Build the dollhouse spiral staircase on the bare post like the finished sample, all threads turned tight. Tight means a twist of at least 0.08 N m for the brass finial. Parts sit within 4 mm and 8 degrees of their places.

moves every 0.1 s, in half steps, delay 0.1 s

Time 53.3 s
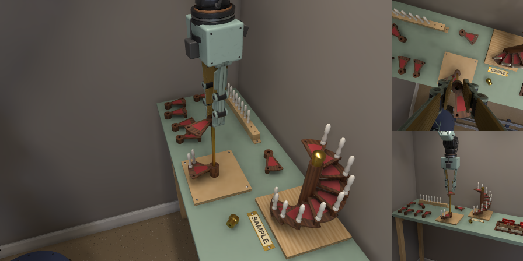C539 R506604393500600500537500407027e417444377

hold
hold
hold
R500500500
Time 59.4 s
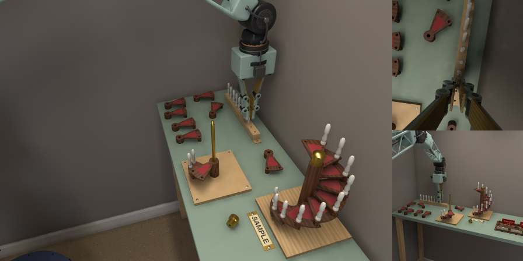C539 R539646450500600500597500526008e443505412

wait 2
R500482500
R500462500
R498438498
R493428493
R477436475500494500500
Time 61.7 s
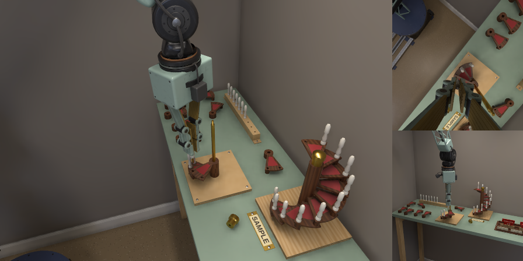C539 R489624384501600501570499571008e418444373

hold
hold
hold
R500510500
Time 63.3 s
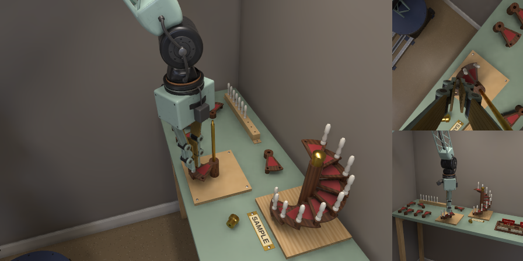C539 R489635383500600500570500571008e425452373

hold
hold
hold
hold
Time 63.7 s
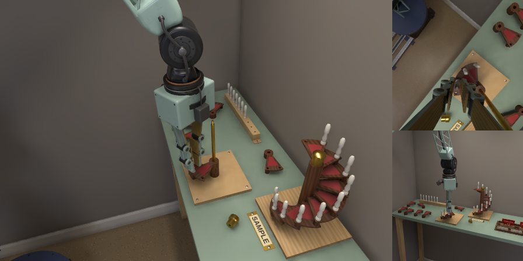C539 R489636383500600500570500571024e425452373

hold
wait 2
R500482500
R500464500
R501446496500502500500
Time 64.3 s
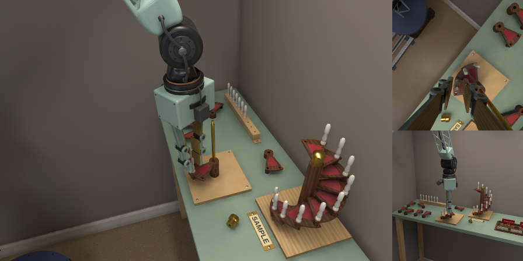C539 R489635383500600500570500571026e424451373

R506444491500504500518
R521458478500508500500
R537480469502514498500
R560502478500516498500
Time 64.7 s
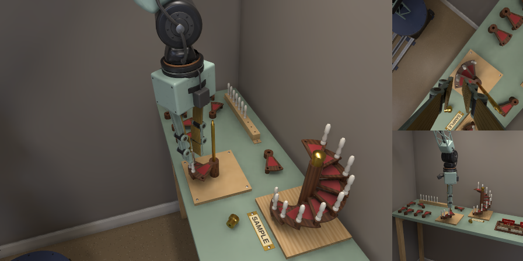C539 R490624381501600500572499569028e419445371

R577512495498518498500
R592518529496518497500
R603526556495516495500
R606528573491516494500
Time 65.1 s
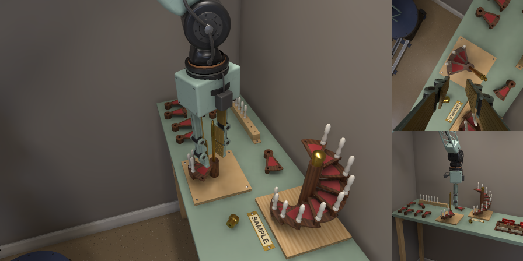C539 R505625380502600500580499559044e426453370

R606530579491516492500
R604532582491514492500
R601534584491514492500
R599538584492514490500
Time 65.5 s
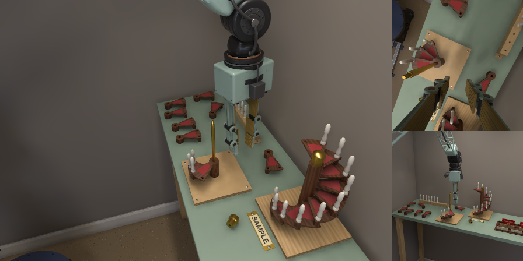C539 R530631397502600493587502549044e439477386

R594542579494514491500
R577546563496510491500
R554550544495506493500
R528548522
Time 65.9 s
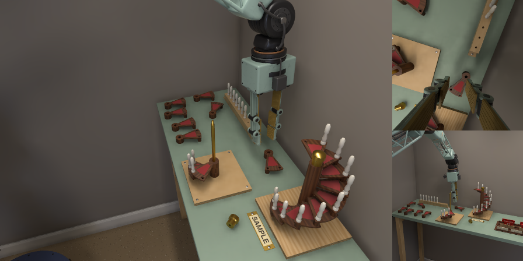C539 R547640411503599487591503541044e446500396

R512542511
R504526503501500494500
hold
hold
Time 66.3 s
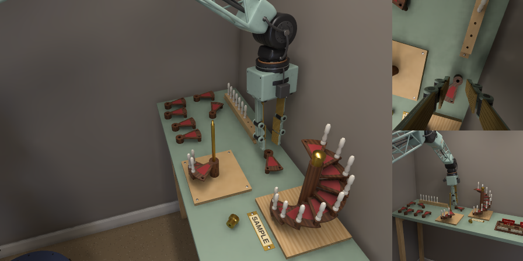C539 R550647413504599486592502540044e448504397

hold
R500512498
R500524498
R500538500
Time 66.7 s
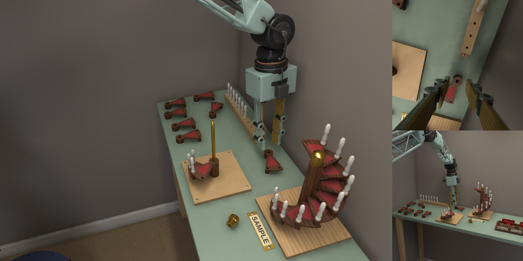C539 R550647414505599487592500540044e447504397

R500544500
R500540500
R500528500
R500512500
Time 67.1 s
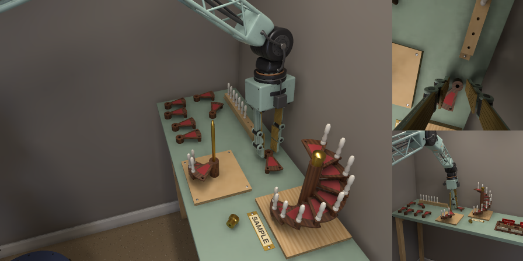C539 R550656413505599487592501540044e449510397

hold
R500502500
R498500500500500500460
R500500500500500500460
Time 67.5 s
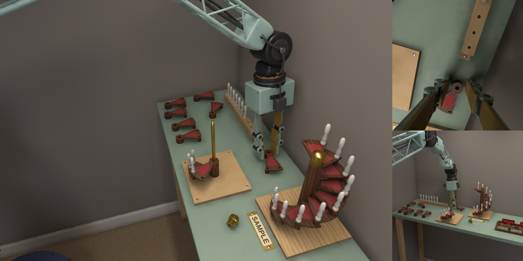C539 R550657413505599487592500540044e449510397

R500500500500500500460
R500500500500500500467
hold
hold
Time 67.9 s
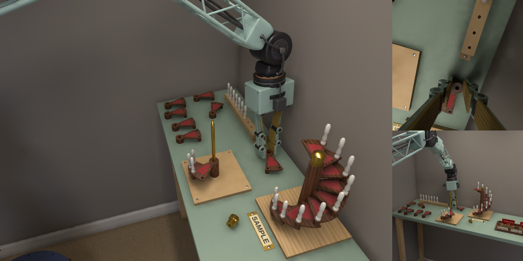C539 R549657413505599487592500540027e449510397

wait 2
R500484500
R498466500
R492438498500502500500
R481420492500504500500
R460404484500508502500
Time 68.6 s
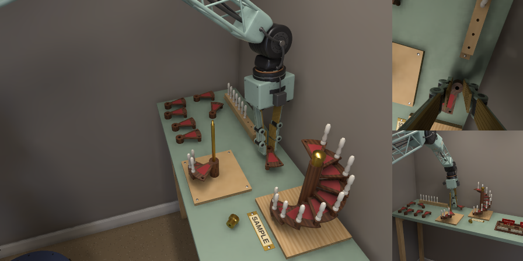C539 R549651413506599487592499539027e448504397

R442400476500512502500
R430400471499514504500
R427400469499514506500
R425402466499514506500
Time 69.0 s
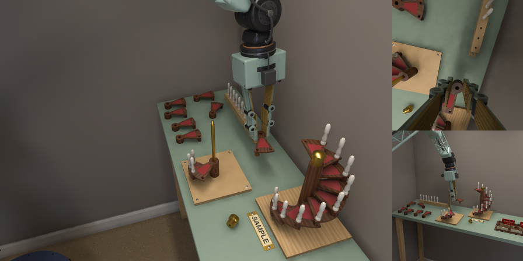C539 R538631409507599487594497533027e439480394

R423404466499516506500
R421404465499516506500
R421406467498516508500
R421418467498516508500
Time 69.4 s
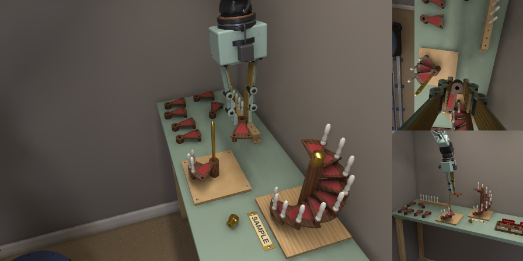C539 R522611402506599487597497523027e425457388

R425432468499514506500
R438460473499512506500
R455486481499508506500
R478514489499506506500
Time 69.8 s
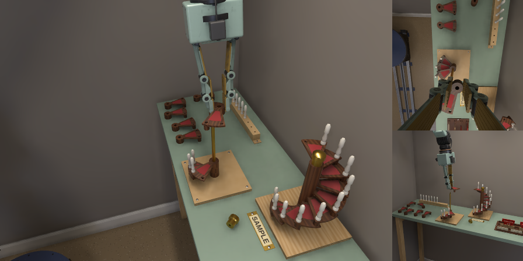C539 R507596396504599487599498514027e413441384

R493528494
R500522498
hold
hold
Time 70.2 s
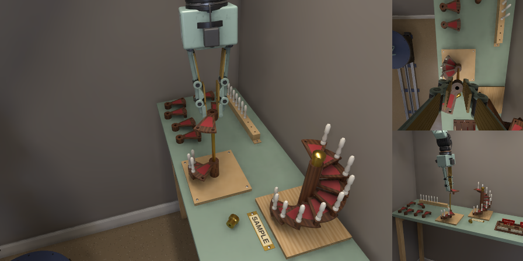C539 R504600394501599486599501511027e414442384

hold
hold
R500508500
R500516500
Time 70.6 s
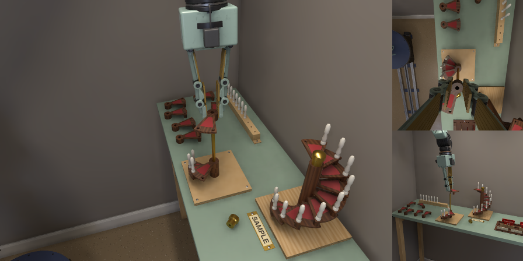C539 R504600394501599486599500511027e414442383

R500524500
R500524500
R500522500
R500518500
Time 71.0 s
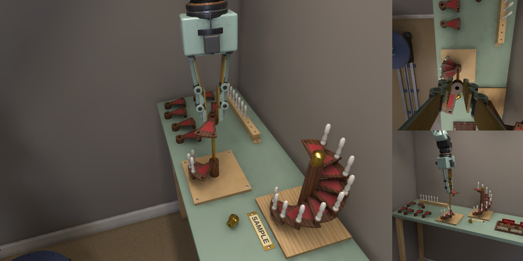C539 R504604394501599486599500511027e416444384

hold
R500502500
hold
hold
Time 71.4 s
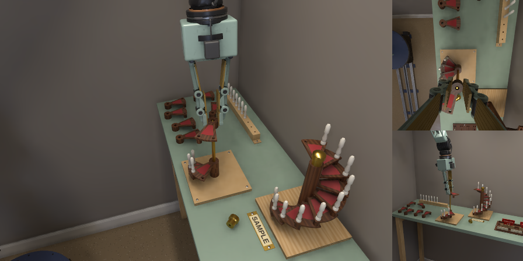C539 R504606394501599486599500511027e417445384

R500514500
R500530500
R500554500
R498572500
R500590500
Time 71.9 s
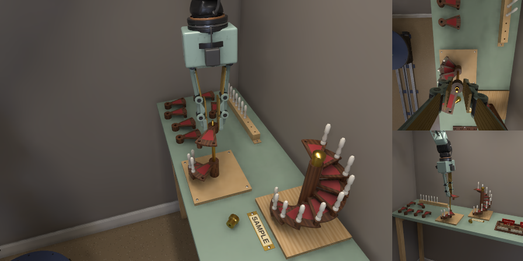C539 R504614394501599486599501511027e421451385

R500594500
R500588500
R500578500
R500556500
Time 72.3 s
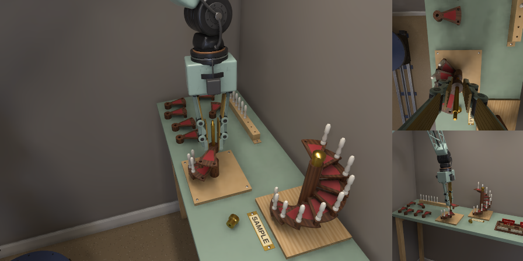C539 R504631394500599486599501511027e427459387

R500534500500500498517
R498512500
R500504500
hold
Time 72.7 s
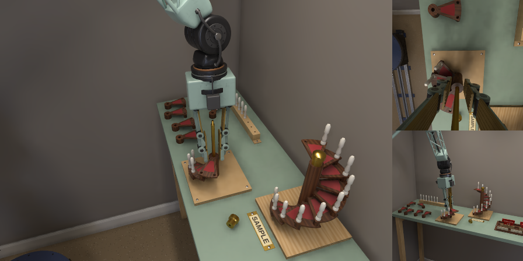C539 R504639394501599486599500511040e431464388

R500500500
hold
hold
R500484500
R500466502
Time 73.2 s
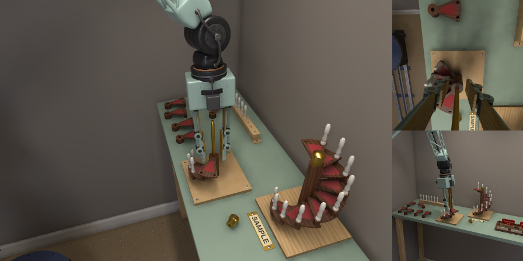C539 R504639394501599486599500511044e431464388

R500452512
R505452527502502500500
R517460557504506503500
R532472582504508503500
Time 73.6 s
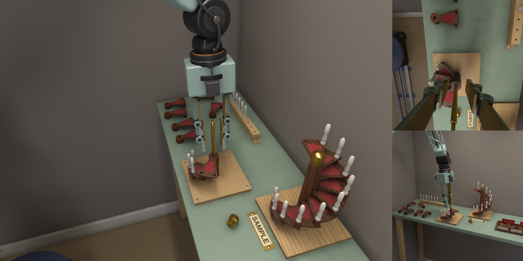C539 R504630398501599487600500510044e427459388

R548484604506510501500
R557490612506510499500
R565492613508510500500
R566498616509510498482
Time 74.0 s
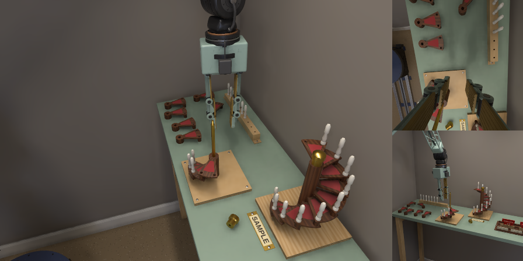C539 R516626422499600491600501502044e430468400

R566500616511510498500
R566498616511510496500
R565506609511508496500
R559514602509508496500
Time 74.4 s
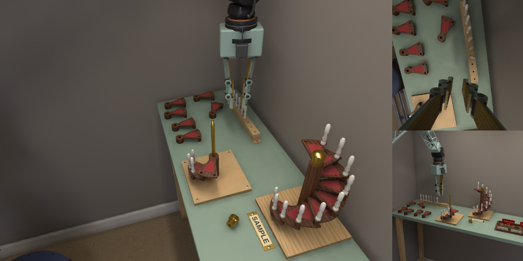C539 R528625443498600495600502495026e434480408

R547524579509506496500
R533534556507504495500
R517540526
R508538510
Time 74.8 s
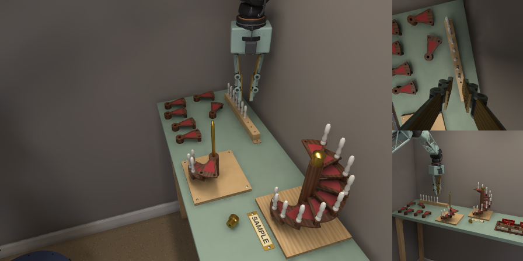C539 R537630457499600498600501491026e438497415

R502524500
hold
hold
hold
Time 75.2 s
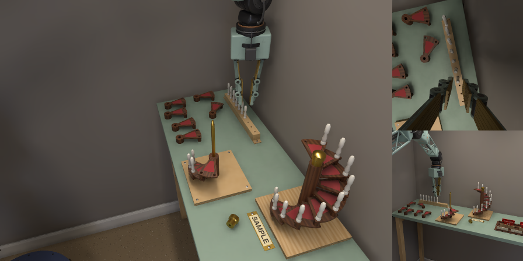C539 R537634458500600499600500491026e439500416

R500512500
R500526500
R500542500
R500548498
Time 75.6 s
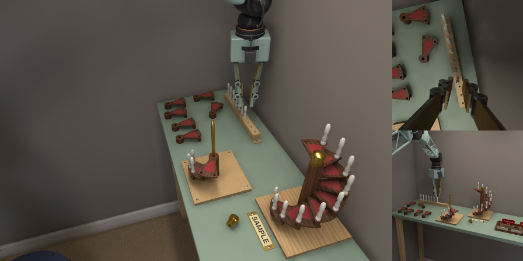C539 R537637458500600500600500491026e440500416

R500542498
R502530500
R500516502
hold
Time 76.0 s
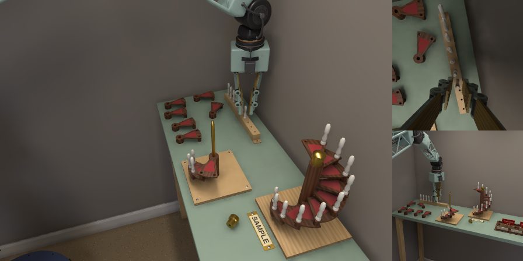C539 R537646458500600500600500491026e441506416

R500500500
R500498498500500500474
hold
R500500500
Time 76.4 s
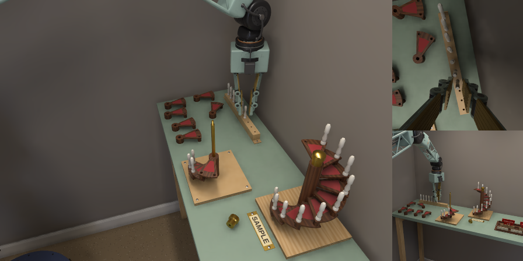C539 R537645458500600500600500491026e441506416

hold
hold
hold
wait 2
R500484500
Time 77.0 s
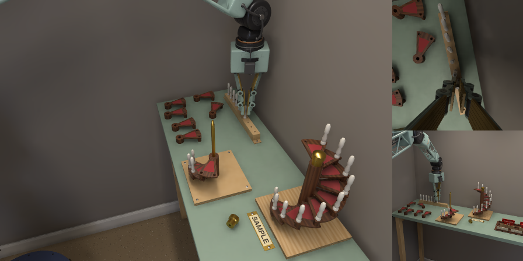C539 R537645458500600500600500491008e441506416

R500464500
R498438498500502500500
R493428493500508500500
R481434474500522502500
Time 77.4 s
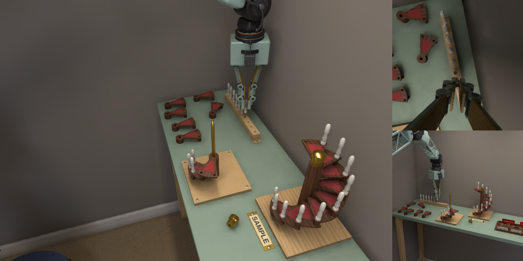C539 R537635457501600500599499489008e439498415

R466448454502540502500
R449458430502560502500
R438458416502574502500
R431460410501580504500
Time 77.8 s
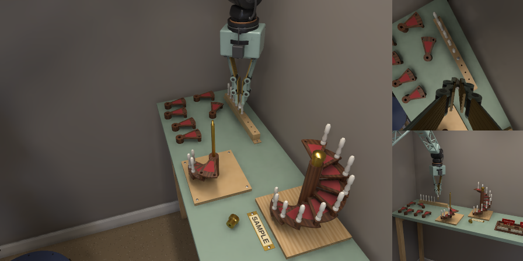C539 R529626446502600501590499457008e435484410

R431466408501582504500
R431468406499582506500
R431468406499582506500
R433472407499580506500
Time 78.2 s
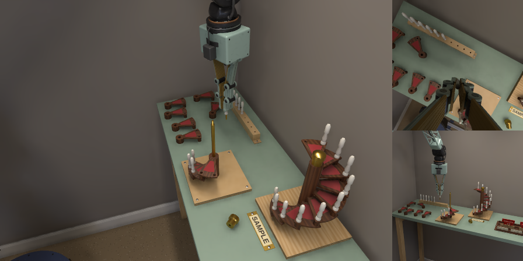C539 R514619427503600503551501414008e426462398

R433474407499582504500
R435474407499582504500
R438476406499582504500
R446480405499580504500
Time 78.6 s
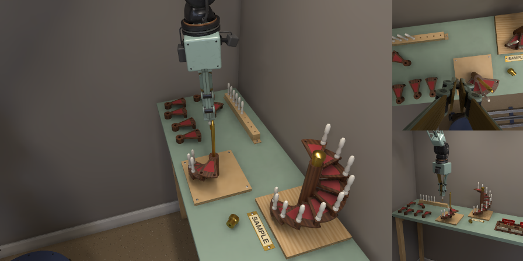C539 R500613408504600503493503400008e417447386

R459486404499582504500
R477498405499582504500
R492514409497580505500
R508532422496572507500
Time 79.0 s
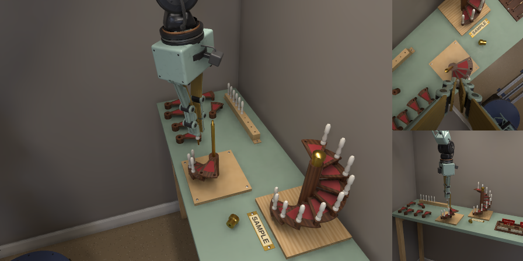C539 R493612386504600501433504426008e413438372

R514546440498560508500
R511550466499536506500
R505542485498516502500
R501524496
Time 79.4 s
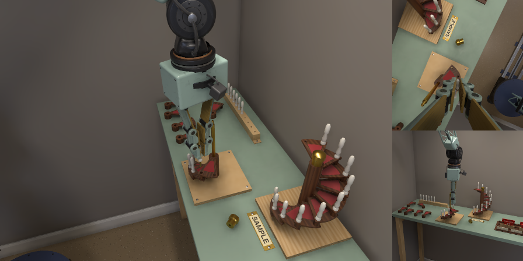C539 R495620377499600501414500449008e419444368

hold
hold
hold
R500510500
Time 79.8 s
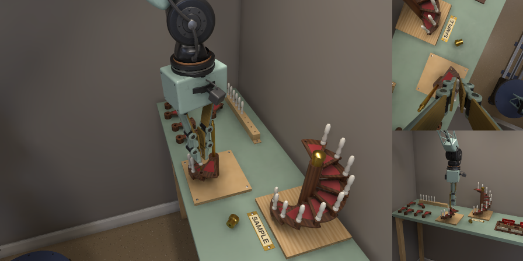C539 R495622377500600500414500449008e420446369

R502518500
R502522498
R502520498
R502520498
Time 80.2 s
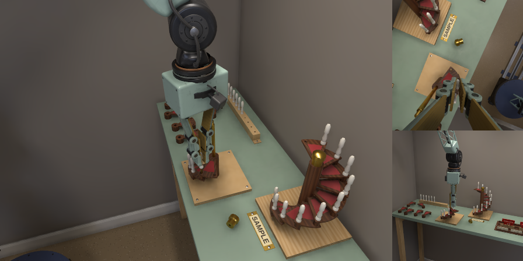C539 R495625377500600500414499449008e422448369

R502520498
R502520500
R500518500
R500512500
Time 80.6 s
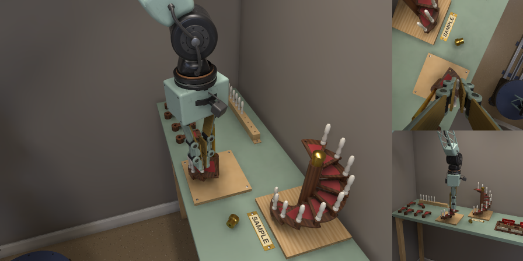C539 R495629376500600500414500449008e424451369

hold
hold
hold
R500500500500500500518
hold
